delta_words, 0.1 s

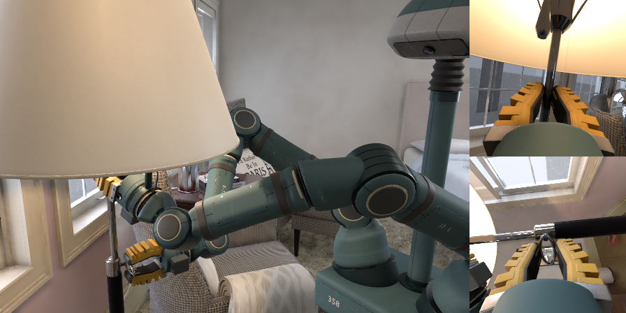R -210 404 691, -81 0 -59, -3 100 4, 22. L -242 195 690, -76 -40 52, 56 0 83, 11. Camera 1369, 0 23 97, 100 -1 0

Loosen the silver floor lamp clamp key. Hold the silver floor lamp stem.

R up 1 tipaway 0 close 7 L down 31 away 1 tipaway 0 close 6
